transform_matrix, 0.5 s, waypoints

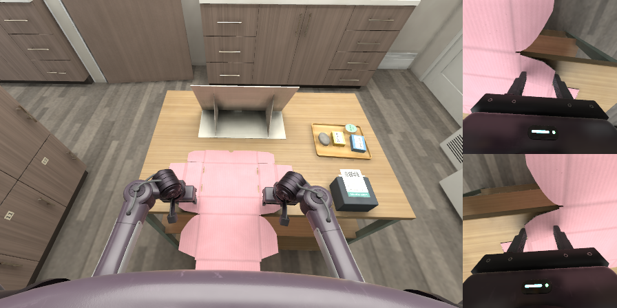R 427 -145 827, 15 7 -99, 0 100 7, 55. L 426 180 827, 15 -7 -99, -1 100 -7, 55. Base. Camera 127 2 1562, 58 2 -82, 3 -100 0
right matrix: -0.988 -0.002 0.153 0.427 0.009 0.997 0.072 -0.145 -0.153 0.072 -0.986 0.827; gripper: 0.055
left matrix: -0.988 -0.005 0.155 0.426 -0.017 0.997 -0.072 0.180 -0.154 -0.074 -0.985 0.827; gripper: 0.055
base: 0.000 0.000 0.000

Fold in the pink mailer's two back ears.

right matrix: -0.987 -0.002 0.159 0.427 0.021 0.989 0.147 -0.112 -0.157 0.149 -0.976 0.868; gripper: 0.054
left matrix: -0.988 -0.005 0.156 0.426 -0.029 0.988 -0.150 0.147 -0.154 -0.153 -0.976 0.869; gripper: 0.054
